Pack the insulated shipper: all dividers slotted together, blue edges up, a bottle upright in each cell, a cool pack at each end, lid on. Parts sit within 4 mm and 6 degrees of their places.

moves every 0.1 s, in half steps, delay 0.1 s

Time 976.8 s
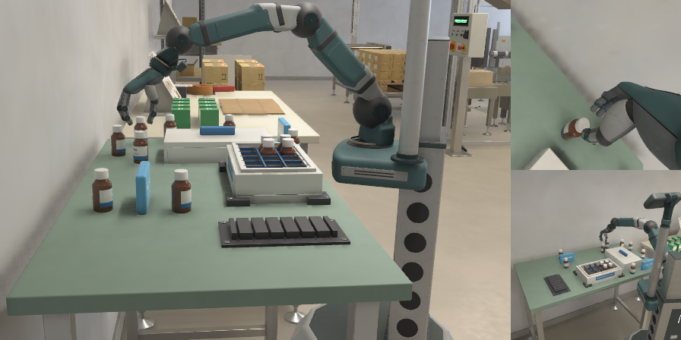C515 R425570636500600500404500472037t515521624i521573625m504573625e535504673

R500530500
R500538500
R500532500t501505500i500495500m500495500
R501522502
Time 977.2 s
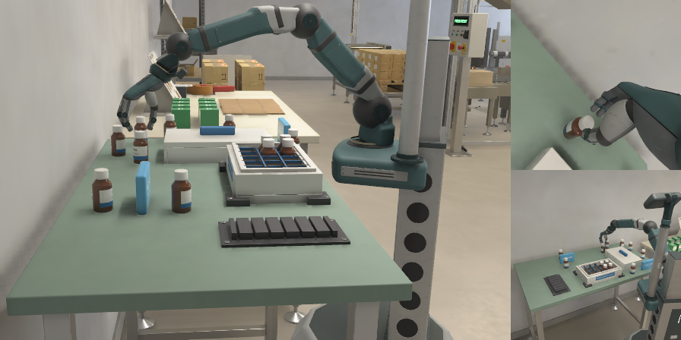C515 R425576636500600500404500472037t515521624i521573625m504573625e534505672

R500512500t500505500i500495500m500495500
Rt500504500i500495500m500495500
R500502500t500503500i500495500m500495500
Rt500501500i500494500m500495500
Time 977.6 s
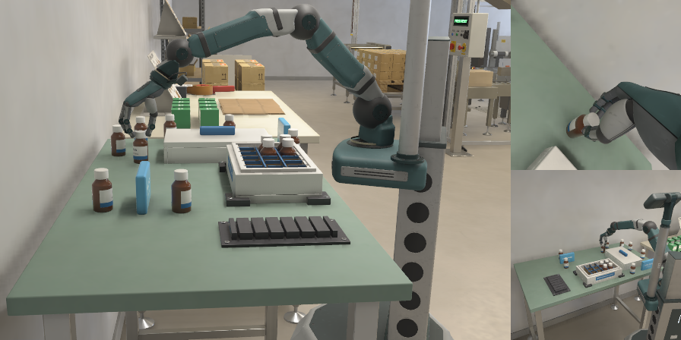C515 R425578636500600500404500472025t515527624i521567626m504567625e534505672

Rt500499500i499500500m500495500
Rt500504499i499497499m500500499
Rt501510498i499495498m501500499
R500496500
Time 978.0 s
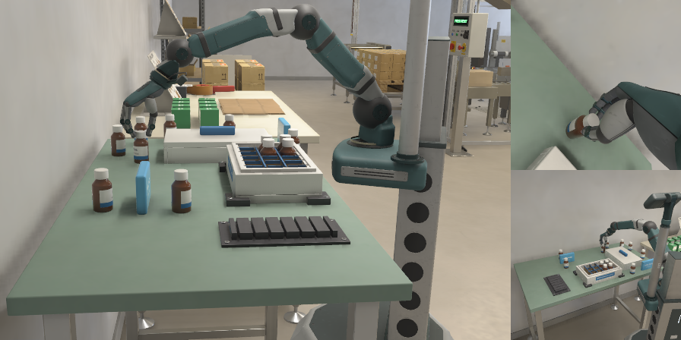C515 R425578636500600500404500472023t515526624i521565626m504563626e534505672

R502476499m500498499
R504450499i500494498m500497499
R509422496501498502500
R518406491500496500500t501509498i500493498
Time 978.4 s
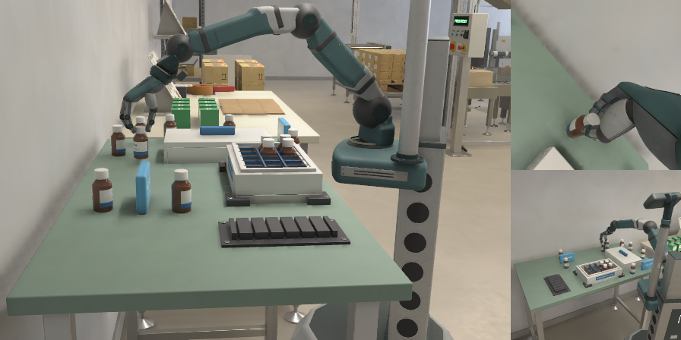C515 R425571636500600500404500472022t515528624i521564625m504564625e536503673

R532404484500496500500t501511497m500497499
R548414475500494500500t501512497i500492498
R566430466500490500500
R580448457500488500500
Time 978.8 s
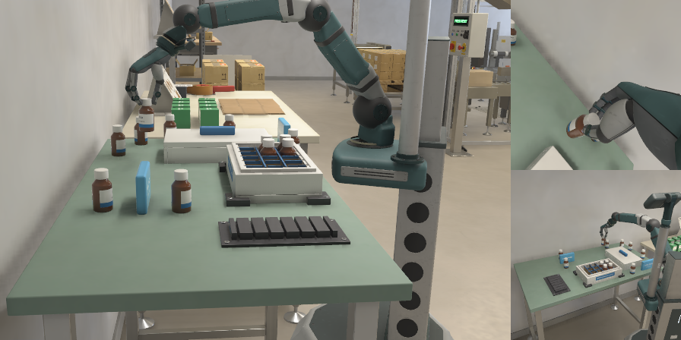C515 R432554632500600500405500468021t515528624i521564625m504564625e542499673

R589468454501486497500
R592482451501486497500
R593494449499486498500
R595498447500484500500
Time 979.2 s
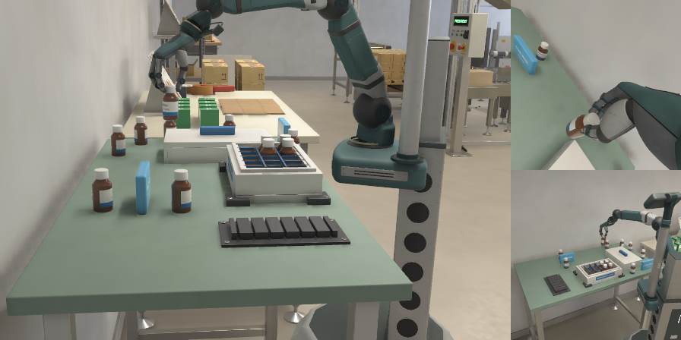C515 R450546623500600500409500459021t515528624i522564625m504564625e556491674

R595498447500482500500
R595500447501482497500
R596500446501482497500
R596500446499482498500
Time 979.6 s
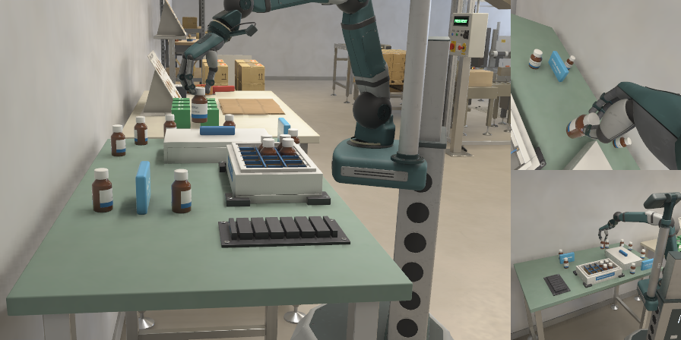C515 R470546613499600500415500448021t515528624i522564625m504564625e569487676

R596498446500480500500
R596498446500478500500
R596500446499478498500
R596500446499478498500
